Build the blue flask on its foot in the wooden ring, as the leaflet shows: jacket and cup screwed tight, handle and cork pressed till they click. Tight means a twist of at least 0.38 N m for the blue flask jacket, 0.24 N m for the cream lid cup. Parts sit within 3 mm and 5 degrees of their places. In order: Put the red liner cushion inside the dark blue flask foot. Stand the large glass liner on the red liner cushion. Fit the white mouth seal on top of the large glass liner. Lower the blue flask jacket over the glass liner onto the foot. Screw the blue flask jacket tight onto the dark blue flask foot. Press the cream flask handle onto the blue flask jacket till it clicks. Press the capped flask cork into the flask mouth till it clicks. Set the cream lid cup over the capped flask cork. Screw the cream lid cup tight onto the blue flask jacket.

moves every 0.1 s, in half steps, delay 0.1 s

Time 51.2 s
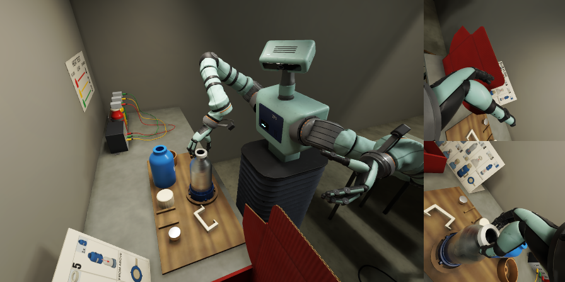C532 R488613405500600501413501451049t513508605i518569605m503570605e497542485 L561569325403492521522458588081t513510603i518411604m503411605e668601360

Rt500498500i500503500m500503500
Rt500492500i500508500m500508500
Rt500488500i500513500m500513500
Rt500489500
R499492503
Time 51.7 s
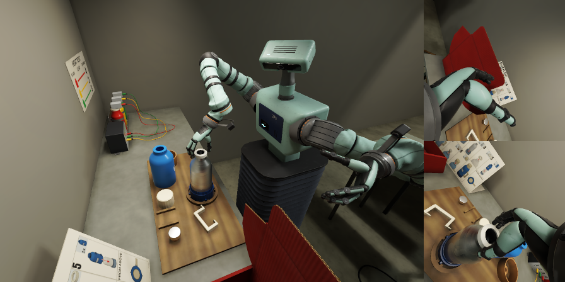C532 R488613405500600501413501451071t513498605i518581605m503581605e497542485 L561569325403492521522458588081t513510603i518411604m503411605e668601360

R499472503
R491452505
R461450516
R426460527500502500500
R401480537498506501500
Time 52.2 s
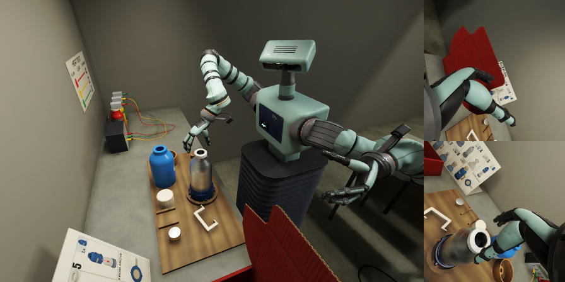C532 R482604407501600501413501451078t513494605i518585605m503585605e497540491 L561569325403492521523458588081t513510603i518411604m503411605e668601360

R391498543498506501500
R391514547498506501500
R397526550499506503500
R406532553499504503500
R416536551
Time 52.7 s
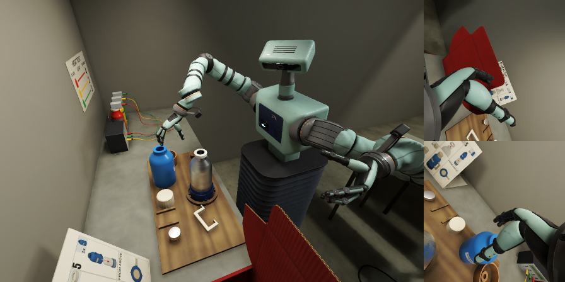C532 R453607419500600501410501456078t513494605i518585605m503585605e490548501 L561569325403492521522458588081t513510603i518411604m503411605e668601360

R438530541498502501500
R461522528
R483512515
R496502505
hold
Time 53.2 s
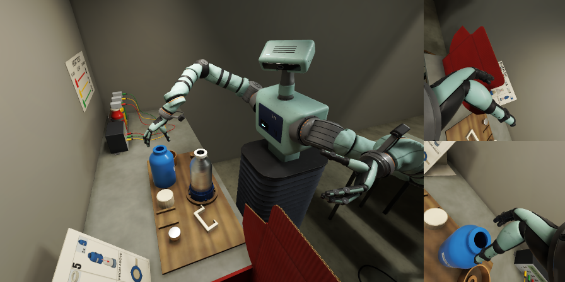C532 R441614426500600500410500457078t513494605i518585605m503585605e487553505 L561569325403492521522458588081t513510603i518411604m503411605e668601360

hold
R504514502
R505532501
R503538501500502500500
R501534502
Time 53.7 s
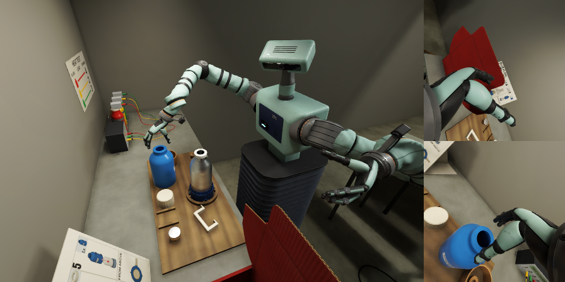C532 R441619426500600500410500457078t513494605i518585605m503585605e486556504 L561569325403492521522458588081t513510603i518411604m503411605e668601360

R502526503
R502516503
R502506503
hold
R501498502
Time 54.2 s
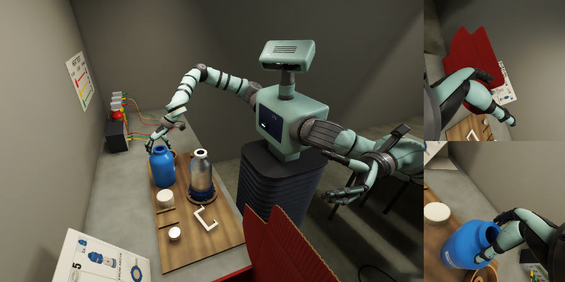C532 R441625426500600500410500457078t513494605i518585605m503585605e485558504 L561569325403492521522458588081t513510603i518411604m503411605e668601360

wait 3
Rt500504500i500494500m501495500
hold
Rt500504500i500495500m500495500
Rt500503500i500495500m500495500
Rt500504500i500494500m500495500
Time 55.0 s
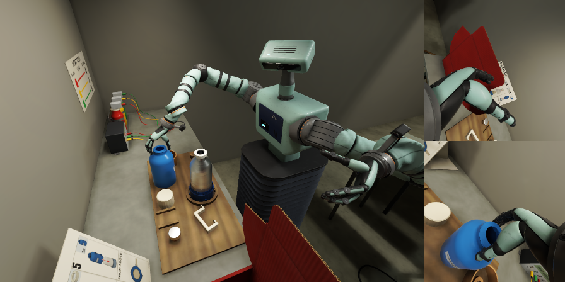C532 R441625426500600500410500457068t513499605i518578605m504579605e485558504 L561569325403492521522458588081t513510603i518411604m503411605e668601360

Ri500494500m500495500
Rt500503500i500494500m500495500
Rt500503500i500499500m500495500
Rt499499500m500495500
Rt499500500i500498500m499500500
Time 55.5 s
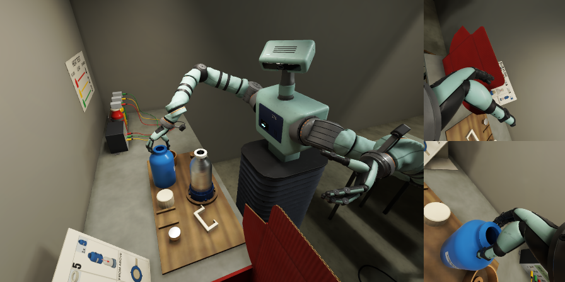C532 R441625426500600500410500457059t513501605i518573605m504572605e485558504 L561569325403492521522458588081t513510603i518411604m503411605e668601360

Rt500517500i499488500m500495500
Rt502535495i499478497m500490498
Rt504545490i499471494m501485497
hold
R502486503t503544488i499470492m501484496
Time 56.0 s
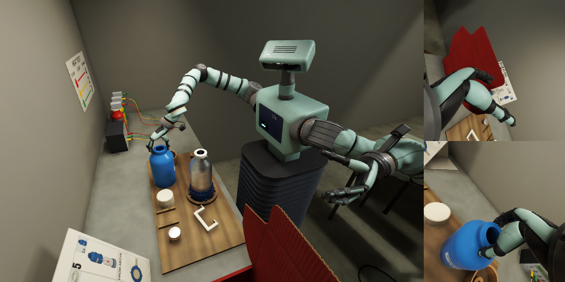C532 R441625426500600500410500457054t513504605i518570605m503571605e485558504 L561569325403492521522458588081t513510603i518411604m503411605e668601360

R502468503
R504438502
R509408499
R517390497
R523386496
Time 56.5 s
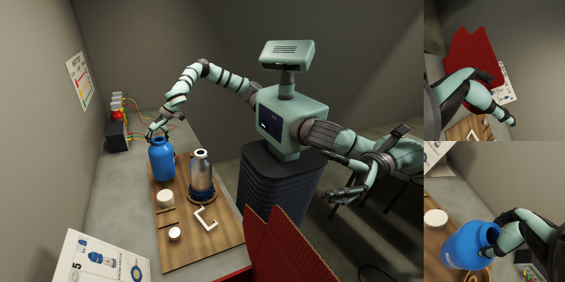C532 R443606425500600500410500457054t512504605i518570605m503571605e489549505 L561569325403492521522458588081t513510603i518411604m503410605e668601360

R531386494500502500500
R537388492
R544392488500502500500
R552396486500502500500
R559400482
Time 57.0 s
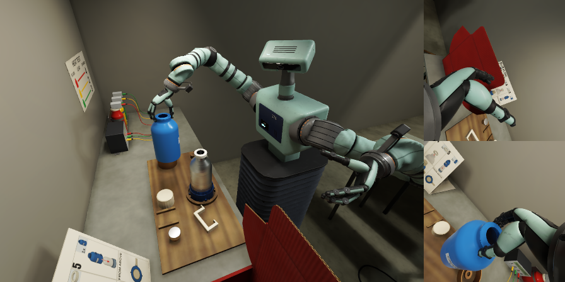C532 R453577422500600500409500459054t512504605i518570605m503571605e498536503 L561569325403492521522458588081t513510603i518411604m503411605e668601360

R568406477501502502500
R578420471
R587436463500502500500
R591462458t505544489i499471493
R594492455
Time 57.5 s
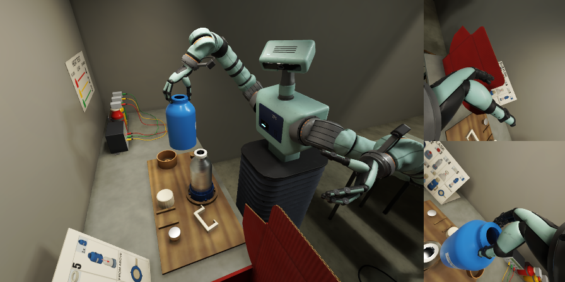C532 R475559412499600500408499460054t512504605i518570605m503571605e509525495 L561569325403492521522458588081t513510603i518411604m503411605e668601360

R583516459
R559530470
R533544485
R514560496
R502570503
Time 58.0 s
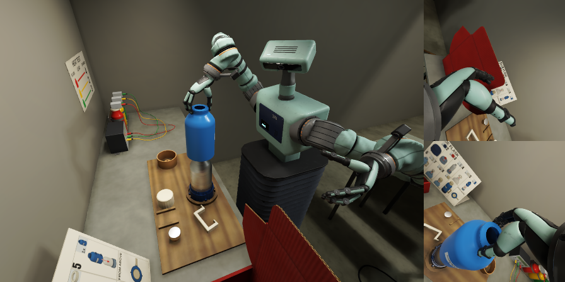C532 R489570404499600500408499460054t513504605i519570605m504571605e511525489 L561569325403492521522458588081t513510603i518411604m503411605e668600360

R500572504
R502572503
R502570503
R502570503
R502572503
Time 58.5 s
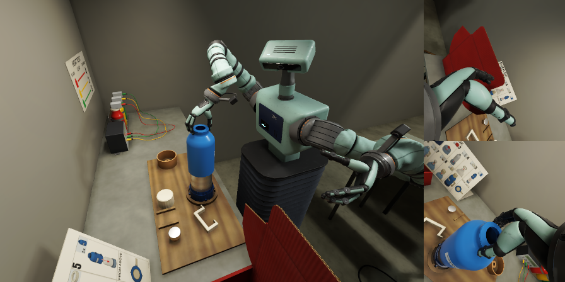C532 R489590404499600500408499460054t513504605i519570605m504571605e505531488 L561569325403492521522458588081t513510603i518411604m503410605e668601360

R501570502
R501566502
R500554504
R502536503
R502518503
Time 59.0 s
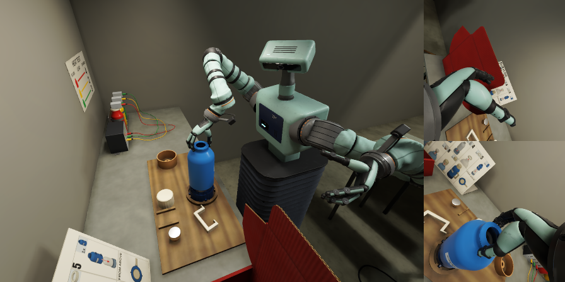C532 R488607404499600500408500460054t513504605i519570605m504571605e500538484 L561569325403492521522458588081t513510603i518411604m503411605e668601360

hold
R502498503
hold
hold
R498500501500504500500
R496504500502508499500
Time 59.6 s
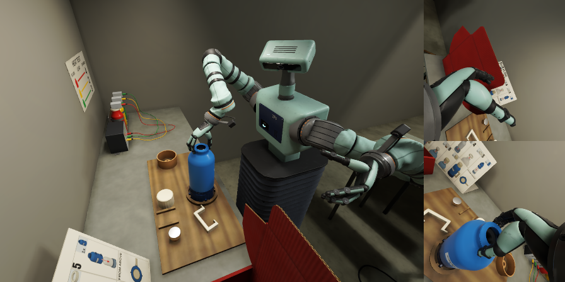C532 R489608404499600500408500460054t513504605i519570605m504571605e500538484 L561569325403492521522458588081t513510603i518411604m503411605e668601360

R498506501
R501508502500502500500
R501508502
R502506503
hold
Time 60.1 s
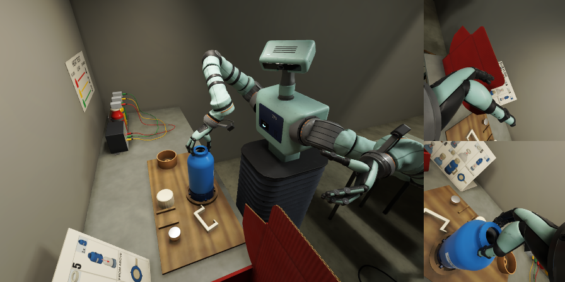C532 R488611404500600501407500464054t513504605i519570605m504571605e500540482 L561569325403492521522458588081t513510603i518411604m503411605e668601360

hold
hold
hold
Re477530504
Re454564508
R499498503e450576510
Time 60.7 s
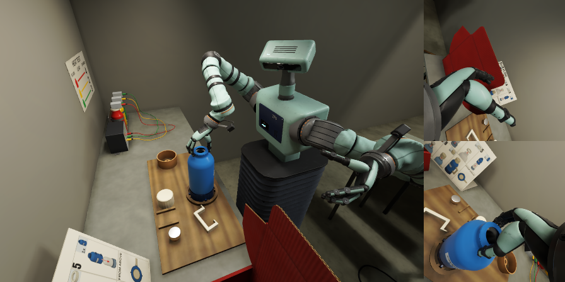C532 R488611404500600501407500464054t513504605i519570605m504571605e495546483 L561569325403492521522458588081t513510603i518411604m503410605e668601360

Re457578506
R501498502500502500500t505544488m500485497e465576500
R501498502500518500500e489540481
R501498502500542500500
R501498502500568500500
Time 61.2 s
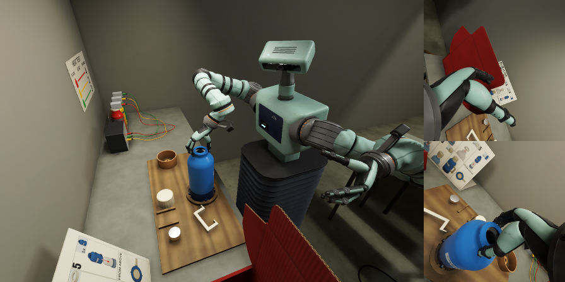C532 R488611404501600501404501473054t513504605i519570605m503571605e490559481 L561568325403492521522458588081t513510603i518411604m503411605e668600360

R499498503500588500500
R499496503501600502500
R500496504501602502500e545500425
R500496504500602500500
R499498505500604500500
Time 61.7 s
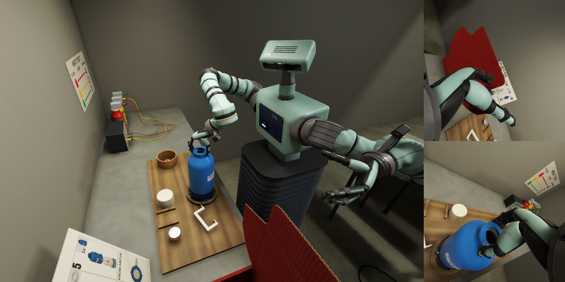C532 R487612404501600500417501556054t513504605i519570605m503571605e500557463 L561569325403492521522458588081t513510603i518411604m503411605e668600360

R501496506501598502500
R503496505501586502500e530524452
R500496504500566500500
R500496504498538501500
hold
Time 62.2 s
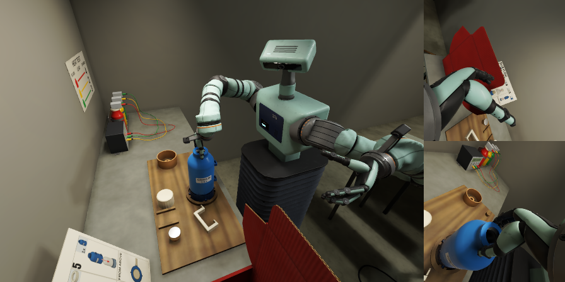C532 R487612405502600500477501597054t513504605i519570605m503571605e507560454 L561569325403492521522458588081t513510603i518411604m503411605e668600360

R502496503500502500500
hold
hold
Rt503528496i498482497m501490498
Rt500505500i500497500m500498500
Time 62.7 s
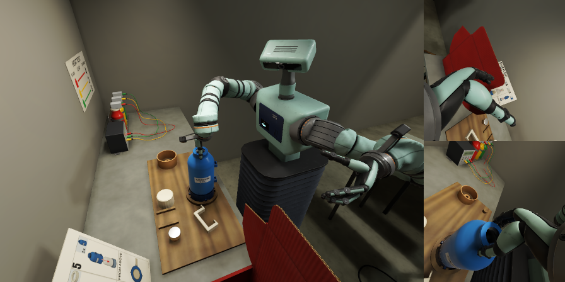C532 R487612405501600500483501598054t513504605i518570605m504571605e507561453 L561569325403492521522458588081t513510603i518411604m503411605e668600360

Rt500499500i500501500m500501500
Rt500499500i500501500m500502500
Rt500499500i500502500m500502500
Rt501499500i500502500m500502500
Rt500495500i500508500m500507500
R502498503t500494500i500510500m500510500
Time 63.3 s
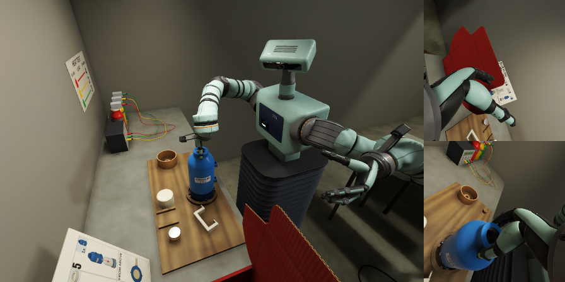C532 R487612405501600500483501598061t513501605i519574605m503575605e507561453 L561569325403492521522458588081t513510603i518411604m503411605e668600360

R506498503t500496500i499507500m500507500
R508498502501500502500t500499500
R508498502
Rm500499500
R502496503
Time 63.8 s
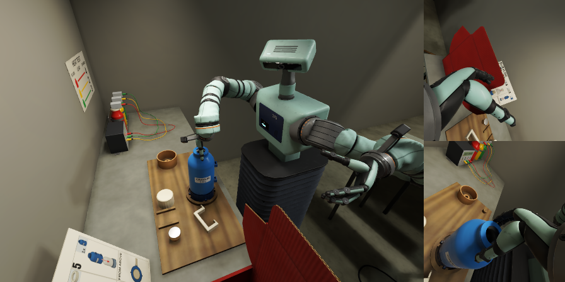C532 R489612405500600500483500598074t513496605i518582605m503583605e508561453 L561569325403492521522458588081t513510603i518411604m503411605e668600360

hold
hold
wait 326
R502498503498496501500
R502498503498476501500
R500496504500452500500e494478517
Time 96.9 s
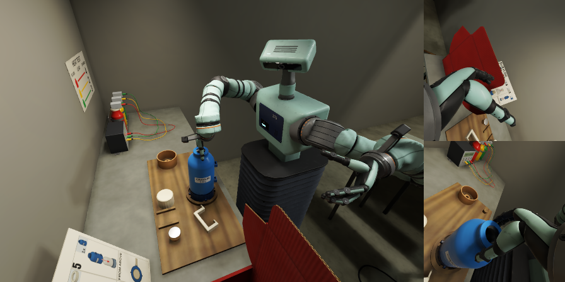C532 R489612404500600500475500597074t513496605i518582605m503582605e507560454 L561569325403492521522458588081t513510603i518411604m503411605e668600360

R501496506500424500500
R503496505500404500500
R501496506500396500500
R501498506500396500500
R500498504498396501500
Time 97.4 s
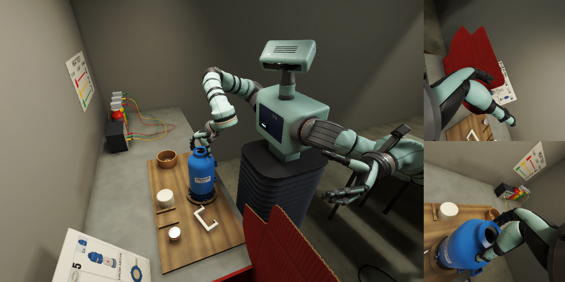C532 R488612405500600500410500543074t513496605i518582605m503582605e499553468 L561569325403492521523458588081t513510603i518411604m503411605e668600360

R499496503497394499500
R499496503499394498500
R499498503500396500500
R499498503500404500500e458540580
R499498503499414498500
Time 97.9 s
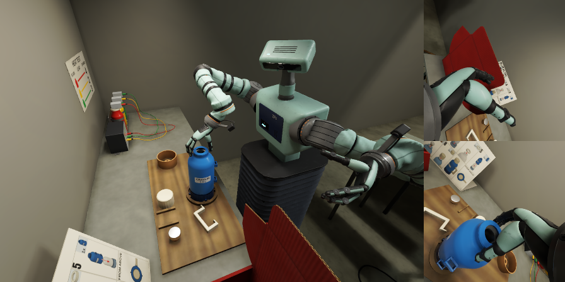C532 R488612405499600500415499448074t513496605i518582605m503582605e487558489 L561569325403492521523458588081t513510603i518411604m503411605e668600360

R498498501499434498500
R498498501499456498500
R498498501500478500500
R499496503
hold
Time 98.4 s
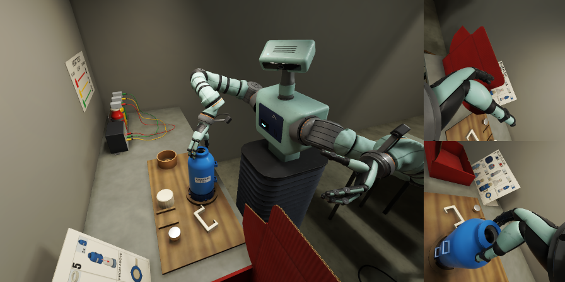C532 R488612405499600500439500421074t513496605i518582605m503582605e484563496 L561569325403492521522458588081t513510603i518411604m503411605e668601360

hold
Rt500502500i500498500m500497500
Rt500504500i500495500m500495500
Rt500504500m500495500
Rt500504500i500496500m500495500
Rt500504500i500496500m500495500
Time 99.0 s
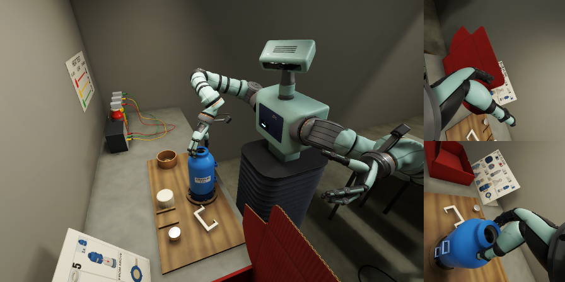C532 R488612405499600500439500421064t513501605i518577605m503576605e484563497 L561569325403492521522458588081t513510603i518411604m503411605e668600360

Rt500504500i500496500m500495500
Rt500504500i500496500m500495500
Rt500499500i500501500m500498500
Rt500515500i500490500m500495499
Rt502532495i499479498m500490498
R502498503500504500500t503545489i499471495m500485497
R502498503499522498500t504543489
R502498503499542498500t504543488i499470494m501483497
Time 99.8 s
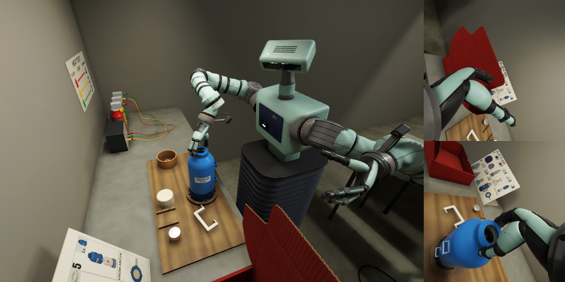C532 R488612405500600500436500423054t512506605i518573605m503572605e485562495 L561569325403492521522458588081t513510603i518411604m503411605e668600360

R502498503500566500500
R504498502501586502500
R503498501501596502500e535470422
R501498502500598500500t506543487
R502500503500598500500
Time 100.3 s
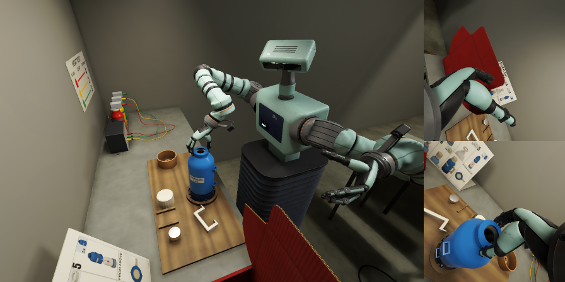C532 R488612405500600500403500476054t511506605i519573605m503572605e490555483 L561569325403492521522458588081t513510603i518411604m503411605e668600360

R502500503501600502500
R503498501501600502500
R503498501500596500500e541510435
R501498502500588500500
R501498502500578500500t507543487
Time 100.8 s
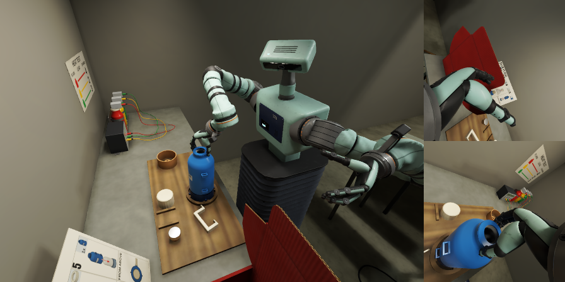C532 R489612405500600500428500569054t511506605i519573605m503571605e503554461 L561569325403492521522458588081t513510603i518411604m503411605e668600360

R501498502500558500500
R501498502500536500500
R502498503500518500500
hold
hold
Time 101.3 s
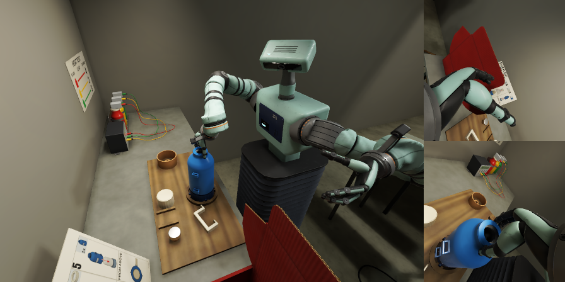C532 R489612405500600500460500592054t513506605i519573605m503571605e507556455 L561569325403492521522458588081t513510603i518411604m503410605e668600360

Rt505534494i498477497m501488498
Rt501512500i499492500m500496500
Rt500499500i500501500m500501500
hold
Rt500499500i501502500m500502500
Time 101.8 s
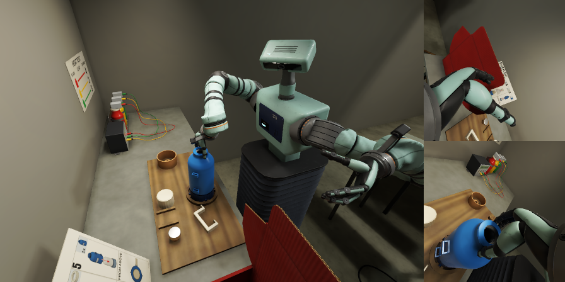C532 R489612405500600500460500592059t513503605i518575605m503573605e507556456 L561569325403492521522458588081t513510603i518411604m503411605e668600360

R501498502t500499500i500502500m500502500
Rt500496499i500506500m500506500
R502498503498496501500t500491499i500510500m501511500
R500498504498476501500t500493500i500509500m501509500
R500496504500450500500t500497501i499503500m500503500e482492524
R500496504500424500500i499498500
